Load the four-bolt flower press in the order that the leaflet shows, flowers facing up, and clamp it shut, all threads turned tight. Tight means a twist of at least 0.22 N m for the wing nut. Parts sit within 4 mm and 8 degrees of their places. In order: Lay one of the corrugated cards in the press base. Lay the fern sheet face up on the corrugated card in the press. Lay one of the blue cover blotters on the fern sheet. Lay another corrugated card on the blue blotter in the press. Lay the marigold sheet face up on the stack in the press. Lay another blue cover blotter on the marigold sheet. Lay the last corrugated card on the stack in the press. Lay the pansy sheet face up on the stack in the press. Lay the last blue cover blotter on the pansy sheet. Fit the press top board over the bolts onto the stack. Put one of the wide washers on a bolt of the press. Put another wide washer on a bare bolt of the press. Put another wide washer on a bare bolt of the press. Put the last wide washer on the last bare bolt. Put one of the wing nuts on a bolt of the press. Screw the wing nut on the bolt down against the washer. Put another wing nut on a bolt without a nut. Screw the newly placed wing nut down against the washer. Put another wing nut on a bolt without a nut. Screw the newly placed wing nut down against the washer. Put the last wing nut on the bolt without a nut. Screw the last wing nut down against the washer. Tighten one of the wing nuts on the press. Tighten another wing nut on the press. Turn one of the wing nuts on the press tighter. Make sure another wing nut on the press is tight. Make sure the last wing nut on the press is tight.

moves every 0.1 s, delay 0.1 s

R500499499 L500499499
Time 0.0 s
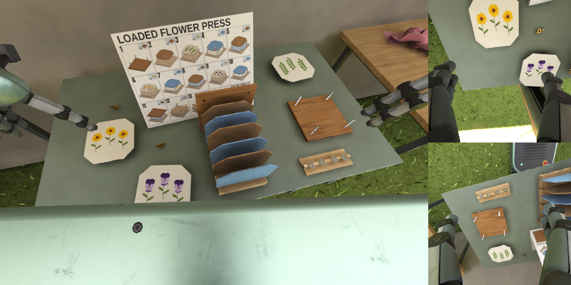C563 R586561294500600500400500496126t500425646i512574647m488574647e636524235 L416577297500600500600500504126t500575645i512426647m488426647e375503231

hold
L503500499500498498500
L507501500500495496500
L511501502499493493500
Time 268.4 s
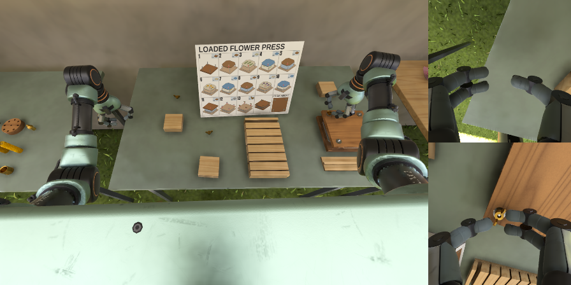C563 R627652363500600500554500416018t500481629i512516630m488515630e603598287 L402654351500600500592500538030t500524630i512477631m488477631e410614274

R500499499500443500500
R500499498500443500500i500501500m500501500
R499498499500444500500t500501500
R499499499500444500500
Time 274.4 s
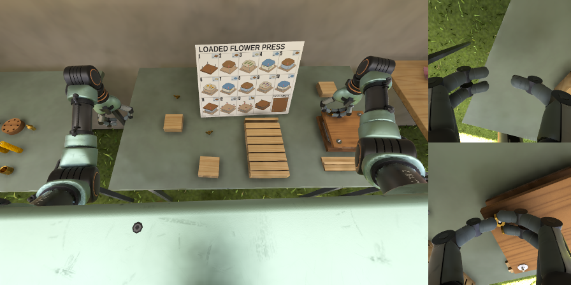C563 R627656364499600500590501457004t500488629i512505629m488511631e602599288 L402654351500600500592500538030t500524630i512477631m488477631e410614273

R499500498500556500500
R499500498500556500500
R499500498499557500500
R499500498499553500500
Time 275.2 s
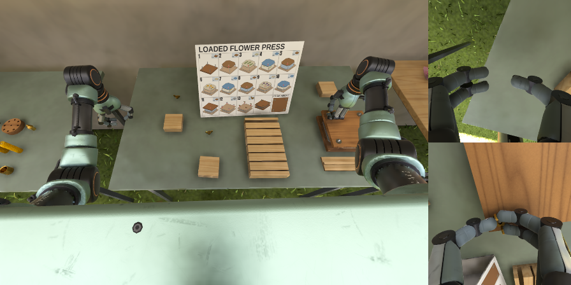C563 R627656364500600500488500401004t500487629i512505629m488511631e602599287 L402654351500600500592500538030t500524630i512477631m488477631e410614274

R498499499500498500500t500507496i500497499m500493496
R498499499500491500500t500502499i500499500m500498499
R498497499500485500500t500499500i500501500m500501500
R498491498500482501500t500498500i500502500m500502500
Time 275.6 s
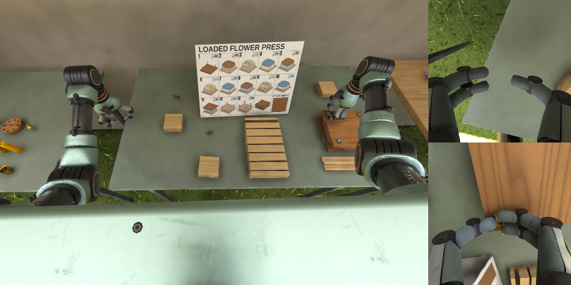C563 R627656364500600500495500400004t500487630i512506630m488511631e601599288 L402654351500600500592500538030t500524630i512477631m488477631e410614274

R499486498500478501500t500496500i500503500m500504500
R500488499500466500500t500495500i500504499m500505500
R500494499500454500500t500495500i500510500m500506500
R499498499500448500500i500510501
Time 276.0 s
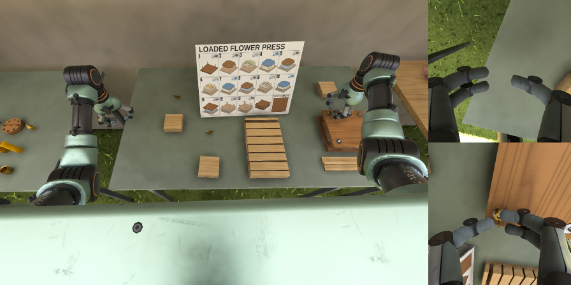C563 R627652363500600500537500407012t500483630i512509629m488515631e603598287 L402654351500600500592500538030t500524630i512477631m488477631e410614274

R499499499500447500500
R499499499501446500500
R500498499501447500500
R500498499500447500500
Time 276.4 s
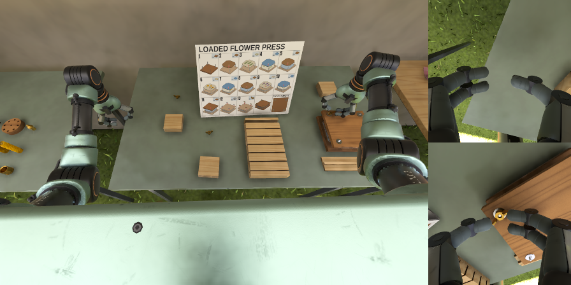C563 R627652363500600500592500461021t500480629i512518630m488519631e603598287 L402654351500600500592500538030t500524630i512477631m488477631e410614273

R500499499500447500500
R499499499500447500500
R499499499500447500500
R499499499500447500500
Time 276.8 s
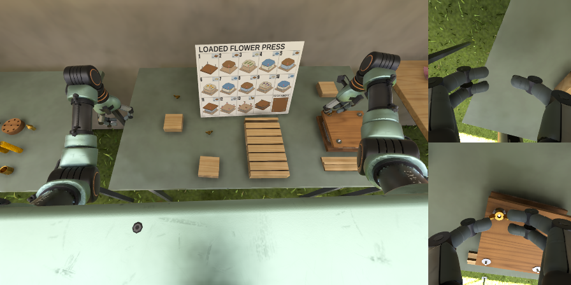C563 R627652363500600500593500538021t500480630i512518630m488519631e603598287 L402654351500600500592500538030t500524630i512477631m488477631e410614274

R500499498500446500500
R500499498500447500500
R500499499500448500500
R499499499500448500500
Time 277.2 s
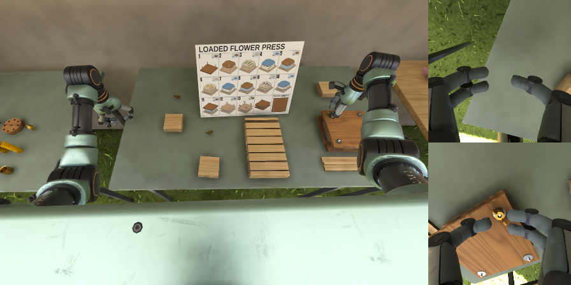C563 R627652363500600500546500589021t500480630i512518630m488519631e603598287 L402654351500600500592500538030t500524630i512477631m488477631e410614274

R499498499500447500500
R500498499500447500500
R500500499500450500500
R500507499500466500500
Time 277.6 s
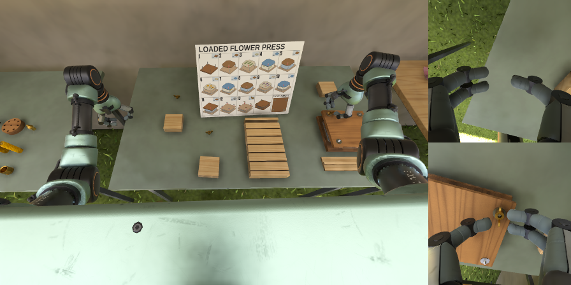C563 R627652363500600500460500592021t500480630i512518630m488519631e603598287 L402654351500600500592500538030t500524630i512477631m488477631e410614274

R499513498500484500500
R499510499
R500503499500499500500
hold
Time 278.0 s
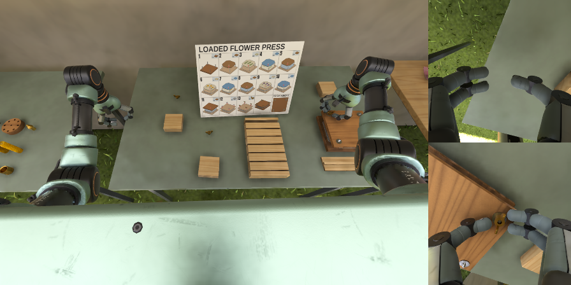C563 R627657363500600500440500580021t500480630i512518630m488519631e602599287 L402654351500600500592500538030t500524630i512477631m488477631e410614274

hold
Rt500505500i500496500m500495499
R500499498500501500500t500506500i500495500
R500499499500502500500m500495500
Rt500504500i500495500m500495500
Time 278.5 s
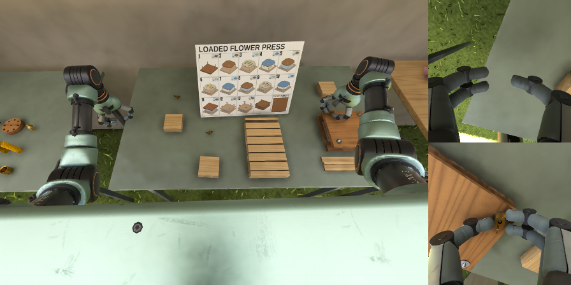C563 R627657363500600500441500581013t500485630i512515631m488515630e602599288 L402654351500600500592500538030t500524630i512477631m488477631e410614274

R499499499500501500500t500501500i500501500m500495500
R499499498500501500500t500498500m500495500
R499499498500502500500m500495500
R500499499500505500500m500495500
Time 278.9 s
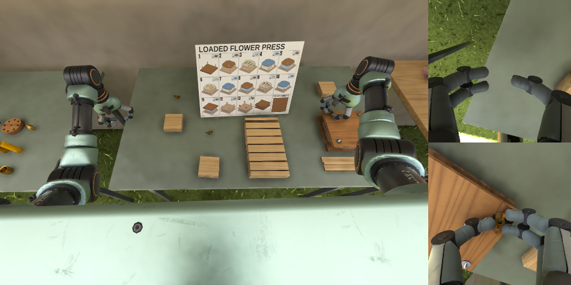C563 R627657363500600500443500582010t500485630i512515631m488510631e602599288 L402654351500600500592500538030t500524630i512477631m488477631e410614274

R500499499500524500500m500495500
R500499499500545500500t500504498i500497499m500498498
R499499498500556500500t500508496i500494497m500497496
R499498498500556500500t500510494i500492496m500494495
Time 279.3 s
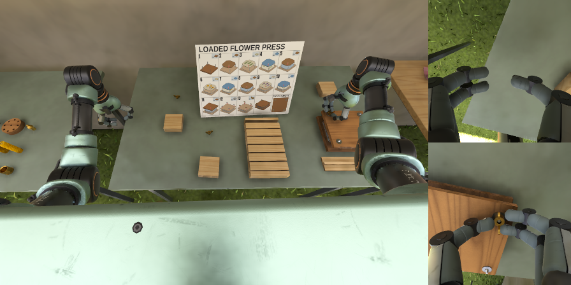C563 R627657363500600499485500599009t500485629i512514630m488507631e602599288 L402654351500600500592500538030t500524630i512477631m488477631e410614273

R499498499501557499500t500506497i500496498m500495497
R500498500501556499500t500502500i500500501m500496499
R500498499500557500500t500503499i500500501m500495498
R500498499500557500500t500504499i500499500m500494497
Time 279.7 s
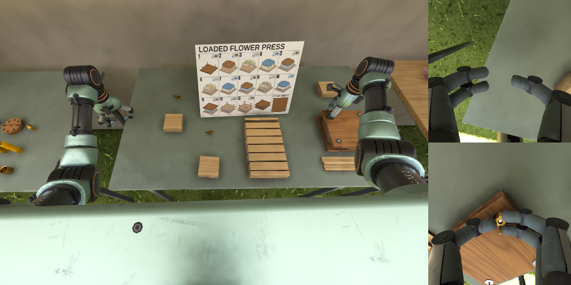C563 R627657363500600500556500583005t500487628i512510628m488508631e602599287 L402654351500600500592500538030t500524630i512477631m488477631e410614274

R500499499500556500500t500502499i500501500m500495497
R499499499500556500500t500503499i500499500m500494497
R499499498500557500500t500504499i500498500m500493497
R500499498500556500500t500503499i500499500m500494497
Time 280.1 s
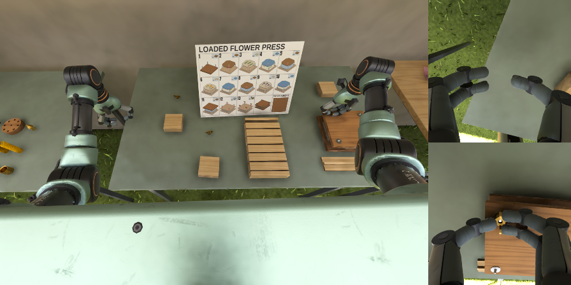C563 R627657364500600500600500501005t500487629i512511629m488508631e602599288 L402654351500600500592500538030t500524630i512477631m488477631e410614274

R500499498500556500500t500504498i500498499m500494496
R500499498500558499500t500505497i500498499m500493496
R500499498500558499500t500506497i500497499
R500499498500558500500t500507496i500496498m500492495
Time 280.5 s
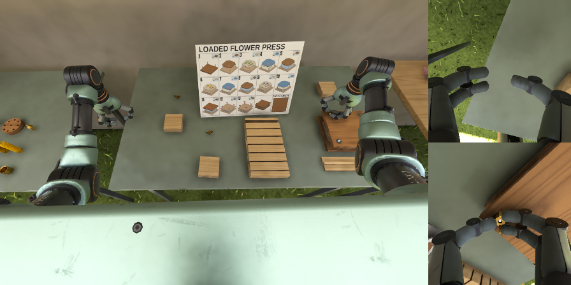C563 R627657363500600500567500426004t500487629i512510629m488507631e602599287 L402654351500600500592500538030t500524630i512477631m488477631e410614273

R500499498500557500500t500508496m500491495
R500499498500554500500
R499499498500534500500i500496498
Rm500491494
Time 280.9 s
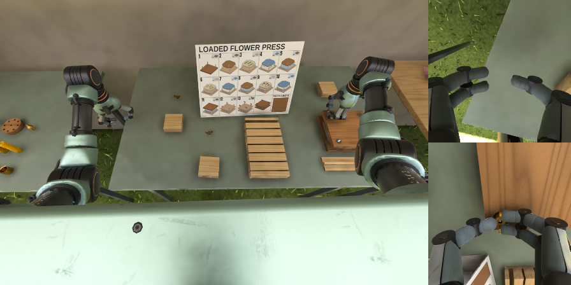C563 R627657364500600500495500400004t500487629i512510629m488507631e602599287 L402654351500600500592500538030t500524630i512477631m488477631e410614273

hold
R499499497499500500500
hold
Rt500507496m500493495
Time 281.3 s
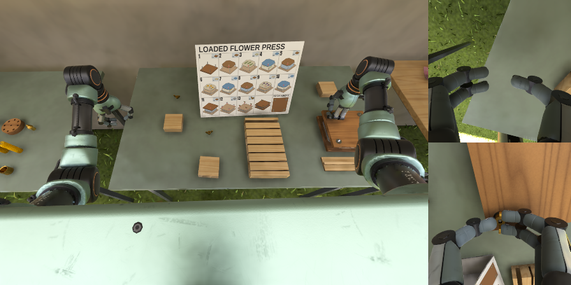C563 R627657364500600500490500400004t500487629i512510629m488507631e602599287 L402654351500600500592500538030t500524630i512477631m488477631e410614273

Rt500503498i500499499m500497498
R500497498500499500500t500499500i500501500m500501500
R500491498500492500500t500498500i500502500m500502500
R500486499500483500500t500497500i500504500m500504500
R500489500500469500500t500495500i500505500m500505500
R500494500500454501500t500495500i500506501m500510500
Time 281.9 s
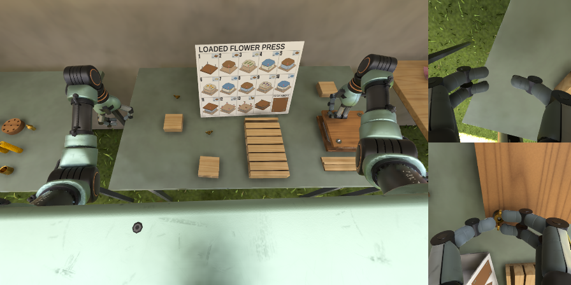C563 R627654363500600500502500400007t500485629i512511629m488509631e602599288 L402654351500600500592500538030t500524630i512477631m488477631e410614274

R499497499500447501500i500505501
R499498499501446500500
R499499499501445500500
R500499498500445500500m500501499
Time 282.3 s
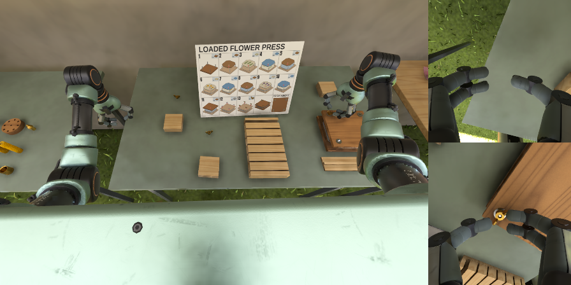C563 R627652364500600500569500427019t500481629i512517630m488518631e602598288 L402654351500600500592500538030t500524630i512477631m488477631e410614273

R500499499500446500500
R499499499500445500500
R499499499500446500500
R499499499500445500500
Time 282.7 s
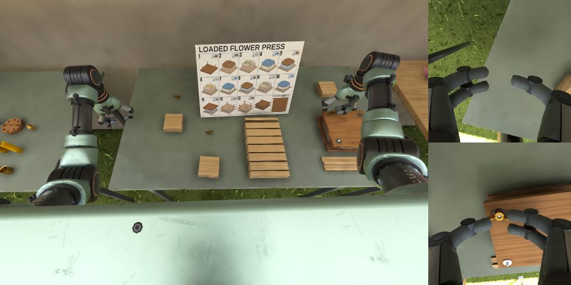C563 R627653364500600500600500500021t500480629i512518630m488519630e602598288 L402654351500600500592500538030t500524630i512477631m488477631e410614274

R500499499500445500500
R500498498500445500500
R500498498500446500500
R500500499500448500500
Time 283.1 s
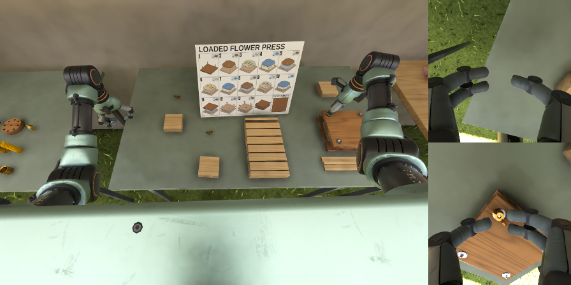C563 R627653364500600500568500574021t500480629i512518630m488519630e602598288 L402654351500600500592500538030t500524630i512477631m488477631e410614274

R499507499500464500500
R499513499500482500500
R500510499500494500500
R500503499
